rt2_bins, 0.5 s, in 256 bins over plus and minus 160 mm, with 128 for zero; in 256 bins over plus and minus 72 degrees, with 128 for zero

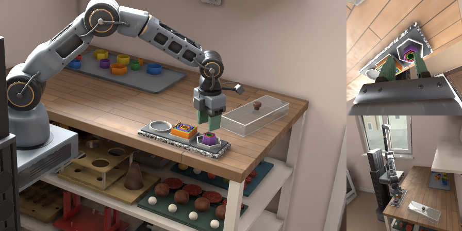R 356 -461 81, 7 -4 -100, -46 -89 0, 44. Base. Camera -1087 -1095 827, 80 42 -42, 49 -87 7

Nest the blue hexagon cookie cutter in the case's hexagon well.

0 159 209 129 128 127 141 114 128 128 128
